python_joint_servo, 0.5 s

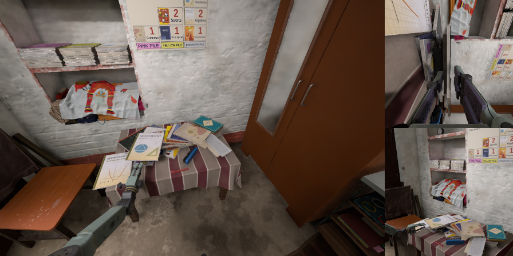R joints -80 68 127 72 96 -40 -84, 827 329 91, 100 1 0, 0 0 100, 23. Torso joints 621. Base. Head 0 36. Camera 244 0 816, 81 0 -59, 0 -100 0
arm.servo_j([-1.396, 1.180, 2.216, 1.253, 1.682, -0.704, -1.464])
arm.gripper.move(0.023)
torso.move(0.621)
base.move(0.000, 0.000, 0.000)
head.move(-0.001, 0.627)

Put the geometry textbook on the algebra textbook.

arm.servo_j([-1.388, 1.175, 2.215, 1.240, 1.683, -0.708, -1.467])
arm.gripper.move(0.022)
